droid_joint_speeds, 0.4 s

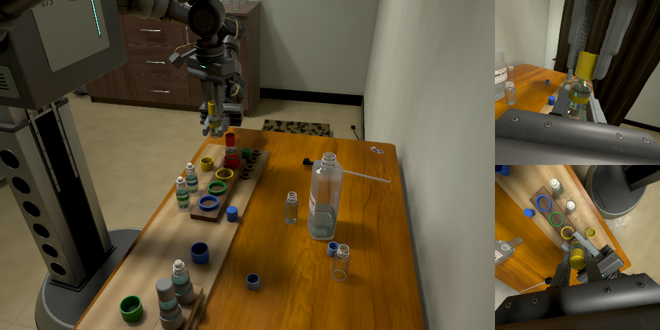R joints 112 -5 -107 97 -68 19 124, 456 34 217, 0 1 -100, -93 37 1, 25. L joints 59 42 -103 109 15 16 -124, 458 15 160, 15 -99 0, -99 -15 0, 28. Torso joints 705. Base. Camera 794 -728 590, -26 79 -55, 95 31 -2

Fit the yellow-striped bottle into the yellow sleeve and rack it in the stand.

[0.00, 0.00, 0.00, 0.00, 0.00, 0.00, 0.00, 0.91, 0.00, 0.00, 0.00, 0.00, -0.01, 0.00, 0.01, 0.53, 0.000, 0.000, 0.000, 0.000]
